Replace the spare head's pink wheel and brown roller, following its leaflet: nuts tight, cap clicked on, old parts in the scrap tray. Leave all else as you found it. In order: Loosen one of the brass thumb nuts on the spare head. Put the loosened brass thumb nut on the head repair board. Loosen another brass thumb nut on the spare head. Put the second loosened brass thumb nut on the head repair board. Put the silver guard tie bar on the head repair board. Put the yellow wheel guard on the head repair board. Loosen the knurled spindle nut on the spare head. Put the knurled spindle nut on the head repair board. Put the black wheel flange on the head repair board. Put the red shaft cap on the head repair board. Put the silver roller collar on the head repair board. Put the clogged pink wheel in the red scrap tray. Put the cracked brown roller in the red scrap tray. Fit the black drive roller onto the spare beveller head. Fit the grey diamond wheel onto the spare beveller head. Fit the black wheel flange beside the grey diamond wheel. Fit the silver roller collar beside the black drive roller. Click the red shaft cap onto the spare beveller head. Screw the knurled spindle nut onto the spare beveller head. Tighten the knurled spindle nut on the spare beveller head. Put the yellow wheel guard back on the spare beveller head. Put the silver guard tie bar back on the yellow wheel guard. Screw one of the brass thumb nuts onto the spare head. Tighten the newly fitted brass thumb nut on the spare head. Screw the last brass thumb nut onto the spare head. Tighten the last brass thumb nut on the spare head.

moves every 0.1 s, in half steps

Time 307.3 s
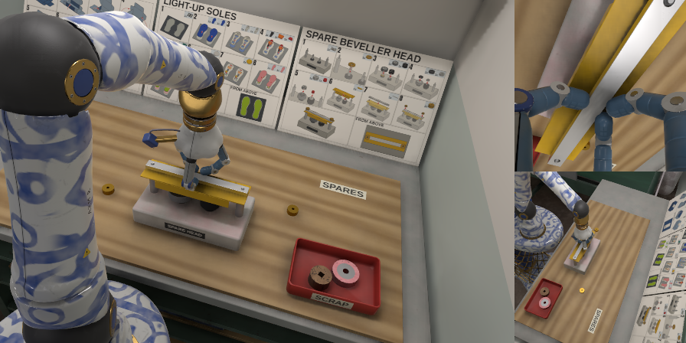C542 R487647404500600506522494597016t500480632i510510629m490510629e460549331

hold
hold
hold
R500500500t500507497i498496498m502496498
Rt500502499i499499499m501499499
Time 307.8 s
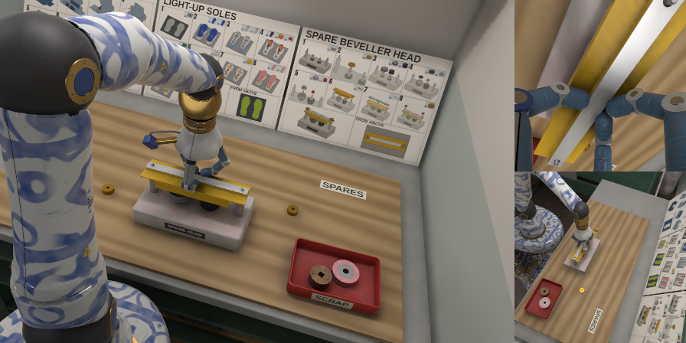C542 R487648403500600506522494597016t500480632i510510629m490510629e460549332

Rt500499500i501500500m499500500
Rt500498500i501501500m499501500
Rt500498500i502501500m498501500
Rt500497500i503501500m497501500
Rt500494500i507503501m493503501
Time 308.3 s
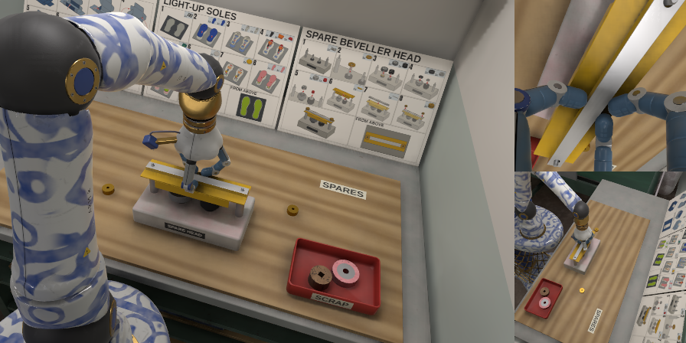C542 R487648403500600506522494597021t500477632i512511629m488511629e460549332

Rt500492501i511504502m489504502
Rt500492502i510503503m489503503
Ri508502503m492502503
Rt500497500i504500502m496500502
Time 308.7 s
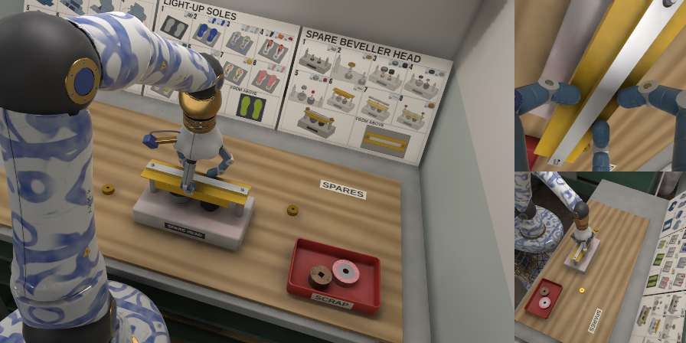C542 R487648404500600506522494597040t500470633i523514632m477514632e460549332

R500490500493500499500t500501500m498500501
R497476500487500500500t500499501i499499500m501499500
R485472505492498501500t500503500i495497498m505497498
R468474507497492500500t500505498i490494495m509494495
